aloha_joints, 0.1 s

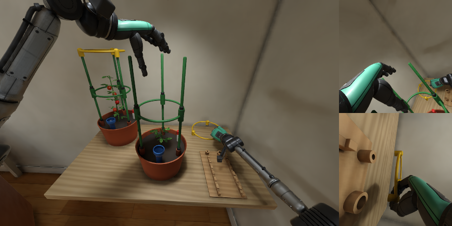R joints 49 30 -32 57 10 -22 -27, 756 -376 65, 56 -58 -58, 77 63 12, 16, tips 15 30 124, 24 61 125, 6 61 125, -9 40 60, -21 39 54. L joints 91 27 -38 93 72 -68 6, 587 6 533, 36 -42 -83, -54 63 -55, 95, tips 15 9 124, 21 -101 126, 4 -102 125, -13 -103 122, -28 -101 104. Torso joints 201. Base. Head -4 19. Camera 175 -7 574, 87 -7 -49, -7 -100 1
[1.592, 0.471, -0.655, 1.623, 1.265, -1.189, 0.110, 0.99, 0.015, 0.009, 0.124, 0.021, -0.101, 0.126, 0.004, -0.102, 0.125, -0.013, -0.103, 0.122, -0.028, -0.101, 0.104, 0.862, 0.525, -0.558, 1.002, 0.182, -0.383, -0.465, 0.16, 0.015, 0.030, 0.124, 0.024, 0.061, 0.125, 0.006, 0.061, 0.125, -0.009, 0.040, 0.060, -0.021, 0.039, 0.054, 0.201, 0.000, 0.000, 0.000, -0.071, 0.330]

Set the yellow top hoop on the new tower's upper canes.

[1.528, 0.570, -0.559, 1.659, 1.341, -1.173, 0.036, 0.99, 0.015, 0.009, 0.124, 0.021, -0.103, 0.126, 0.004, -0.102, 0.125, -0.013, -0.103, 0.122, -0.028, -0.102, 0.104, 0.838, 0.606, -0.551, 1.227, 0.243, -0.539, -0.462, 0.01, 0.017, 0.043, 0.120, 0.023, 0.054, 0.123, 0.006, 0.054, 0.122, -0.009, 0.041, 0.057, -0.021, 0.040, 0.052, 0.201, 0.000, 0.000, 0.000, -0.072, 0.332]
